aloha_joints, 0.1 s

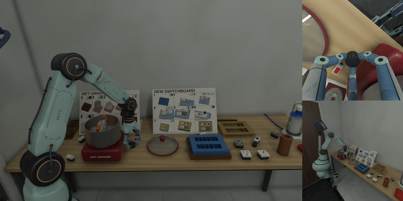R joints 29 16 115 8 39 -138, 356 -203 69, 0 0 -100, -23 97 0, 32, tips 0 -24 145, 21 11 146, -21 13 146. Torso joints 161. Base. Camera -480 -523 724, 89 21 -41, 20 -98 -5
[0.499, 0.280, 2.014, 0.144, 0.684, -2.402, 0.23, 0.000, -0.024, 0.145, 0.021, 0.011, 0.146, -0.021, 0.013, 0.146, 0.161, 0.000, 0.000, 0.000]

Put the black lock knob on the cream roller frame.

[0.511, 0.185, 1.966, 0.125, 0.830, -2.387, 0.13, 0.000, -0.001, 0.133, -0.009, -0.006, 0.126, 0.008, -0.005, 0.126, 0.161, 0.000, 0.000, 0.000]
